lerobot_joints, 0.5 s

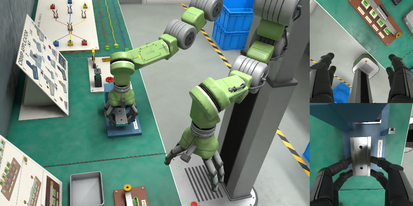R joints -33 19 33 43 137 119 -5, 517 70 864, 0 -5 -100, -100 5 0, 37, tips 18 -27 146, 18 27 146, -18 27 145, -18 -27 146. L joints 41 -21 85 48 119 149 -151, 386 461 997, -1 0 -100, 65 -76 0, 126, tips 18 74 147, 18 -74 147, -18 -74 147, -18 74 147. Torso joints 775. Base. Camera 682 970 1681, -24 -74 -62, -96 26 7
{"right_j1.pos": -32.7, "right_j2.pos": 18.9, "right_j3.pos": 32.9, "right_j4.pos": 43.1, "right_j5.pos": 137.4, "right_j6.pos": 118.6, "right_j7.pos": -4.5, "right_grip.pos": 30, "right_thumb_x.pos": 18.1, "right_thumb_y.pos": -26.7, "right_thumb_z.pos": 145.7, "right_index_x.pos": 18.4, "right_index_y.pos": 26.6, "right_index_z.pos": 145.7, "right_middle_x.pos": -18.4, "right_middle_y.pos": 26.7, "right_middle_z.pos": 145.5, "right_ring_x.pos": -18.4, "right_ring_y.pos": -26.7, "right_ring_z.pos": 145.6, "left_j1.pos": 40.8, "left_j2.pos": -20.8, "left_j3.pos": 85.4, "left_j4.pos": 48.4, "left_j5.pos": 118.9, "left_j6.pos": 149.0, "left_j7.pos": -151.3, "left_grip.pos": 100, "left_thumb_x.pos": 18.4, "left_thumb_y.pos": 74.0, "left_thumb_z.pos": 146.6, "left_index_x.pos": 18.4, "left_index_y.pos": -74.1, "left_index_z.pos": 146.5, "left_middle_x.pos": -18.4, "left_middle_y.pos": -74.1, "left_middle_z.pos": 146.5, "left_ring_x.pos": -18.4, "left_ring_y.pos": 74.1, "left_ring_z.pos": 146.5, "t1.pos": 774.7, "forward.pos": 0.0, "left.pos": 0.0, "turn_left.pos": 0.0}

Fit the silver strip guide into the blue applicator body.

{"right_j1.pos": -32.7, "right_j2.pos": 18.8, "right_j3.pos": 32.2, "right_j4.pos": 43.3, "right_j5.pos": 138.0, "right_j6.pos": 117.6, "right_j7.pos": -3.9, "right_grip.pos": 18, "right_thumb_x.pos": 18.2, "right_thumb_y.pos": -0.1, "right_thumb_z.pos": 135.0, "right_index_x.pos": 18.4, "right_index_y.pos": -11.1, "right_index_z.pos": 128.2, "right_middle_x.pos": -18.4, "right_middle_y.pos": -9.9, "right_middle_z.pos": 128.9, "right_ring_x.pos": -18.4, "right_ring_y.pos": 10.0, "right_ring_z.pos": 129.0, "left_j1.pos": 40.8, "left_j2.pos": -20.8, "left_j3.pos": 85.4, "left_j4.pos": 48.4, "left_j5.pos": 118.9, "left_j6.pos": 149.0, "left_j7.pos": -151.3, "left_grip.pos": 100, "left_thumb_x.pos": 18.4, "left_thumb_y.pos": 74.0, "left_thumb_z.pos": 146.6, "left_index_x.pos": 18.4, "left_index_y.pos": -74.1, "left_index_z.pos": 146.5, "left_middle_x.pos": -18.4, "left_middle_y.pos": -74.1, "left_middle_z.pos": 146.5, "left_ring_x.pos": -18.4, "left_ring_y.pos": 74.1, "left_ring_z.pos": 146.5, "t1.pos": 774.7, "forward.pos": 0.0, "left.pos": 0.1, "turn_left.pos": 0.0}
